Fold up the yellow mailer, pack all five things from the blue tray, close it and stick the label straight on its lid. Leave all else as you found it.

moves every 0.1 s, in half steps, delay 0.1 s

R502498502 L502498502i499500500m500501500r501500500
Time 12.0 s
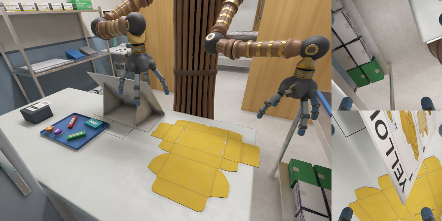C531 R472582430500600500599500489195t500390679i609500679m500610679r391500679e410519514 L630605403500600500401500511195t500610679i610500679m500390679r390500679e564541484

R520494491t500506500i494500500m500494500r506500500 L496484496t500494500i494500500m500506500r506500500
R545486475t500512500i489500500m500488500r511500500 L484458485t500488500i488500500m500512500r512500500
R565478460i489500500m500489500r511500500 L471436471t500489500i488500500m500512500r512500500
R574476450498502500500t500509500i489500500m500489500r511500500 L459426461t500491500i489500500m500511500r511500500
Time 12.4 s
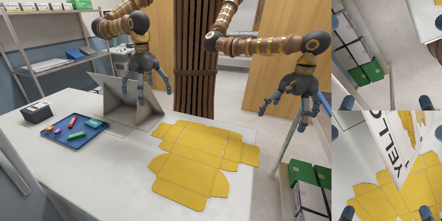C531 R478580426500600500599500489182t500399679i601500679m500601679r399500679e412519509 L627599400501600500401501511182t500601679i601500679m500399679r399500679e563539482

R564482434496510498500t500506500i489500500m500489500r511500500 L446434450t500494500i489500500m500511500r511500500
R545492415494520494500t500505500i489500500m500489500r511500500e550490436 L434452438t500495500i489500500m500511500r511500500
R525500397490528492500t500505500i489500500m500489500r511500500e546494447 L426470430t500495500i489500500m500511500r511500500
R511504388486534490500t500507500i489500500m500489500r511500500e547500455 L422480428t500493500i489500500m500511500r511500500
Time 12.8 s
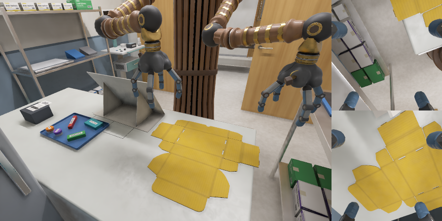C531 R490578409503600498598497479161t500407679i588500679m500588679r412500679e423516494 L614587388501600500401501511161t500593679i588500679m500412679r412500679e559530477

R504508384486538488500t500508500i489500500m500489500r511500500e547500459 L422484428t500492500i489500500m500511500r511500500
R500508382484540489500t500508500i489500500m500489500r511500500e549498458 L424486428t500491500i489500500m500512500r512500500
R502510382484540491500t500508500i489500500m500489500r511500500e555498456 L424486428t500491500i489500500m500512500r512500500
R502508382484540491500t500509500i489500500m500488500r511500500e561494454 L424486428t500491500i488500500m500512500r512500500
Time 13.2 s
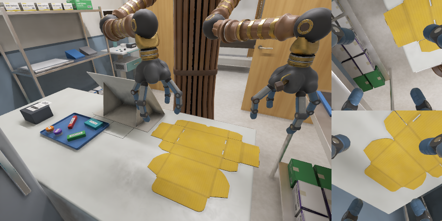C531 R491580383509599488587487453139t500416679i576500679m500575679r424500679e433516484 L596584371501600501401501511138t500583679i575500679m500425679r425500679e559520470

R502508382484538491500t500509500i488500500m500488500r512500500e567490452 L426486430t500491500i495500500m500505500r505500500
R500508386484538491500t500509500i488500500m500488500r512500500e569484452 L428488430t500491500i495500500m500505500r505500500
R501506402484534492500t500509500i488500500m500488500r512500500 L438490442t500491500m500502500r502500500
R500502426486526494500t500511500i487500500m500488500r513500500 L453490457t500498499i494500499m500506499r506500499
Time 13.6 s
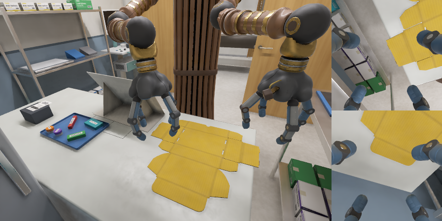C531 R492583357511597477570476432115t500427679i562500679m500562679r438500679e447513474 L580582356502600502401501511119t500572679i567500679m500434679r434500679e564508460

R499500458490516498500t500512500i487500500m500487500r513500500 L473492477t500486497i476500495m500523495r523500495
R498498484t500512500i487500500m500487500r513500500 L490494494t500496500i499500500m500500499r500500499
Rt500513500i494500500m500494500r506500500 Lt500488499i490500498m500510498r510500498
Rt500513500i494500500m500494500r506500500 Lt500503501i512500502m500488502r488500502
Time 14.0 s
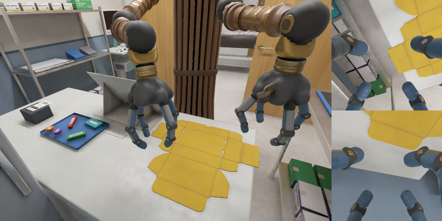C531 R492583348510595472562472427086t500442679i547500679m500547679r453500679e454511469 L574581350501600501401501511098t500562678i555500677m500445677r445500677e569503455

Rt500513500
Rt500504498i491500497m500490497r510500497 Lt500505501
R504498504t500513495i477500491m500477491r523500491 L504500504
R506496504t500503499i497500499m500497499r503500499 L506498508i502500500
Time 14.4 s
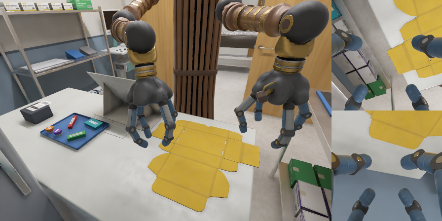C531 R491583348510595471562471427066t500454678i541500678m500540678r460500678e454511470 L574581351501600500401501511108t500564679i563500679m500437678r437500678e568503456

Rt500511498i490500497m500490497r510500497 L506498508
Rt500497503i513500505m500513505r487500505
hold
R502498504
